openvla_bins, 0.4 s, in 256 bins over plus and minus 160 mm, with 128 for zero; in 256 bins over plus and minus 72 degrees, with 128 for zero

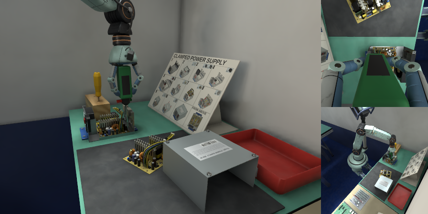R -121 -56 717, 4 98 22, -100 1 10, 36, tips 0 -26 146, 25 18 146, -18 11 144. Base. Camera 330, 1 -95 -31

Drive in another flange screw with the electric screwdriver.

127 134 126 130 127 132 38 128 128 128 128 128 128 128 128 128 128 128 128
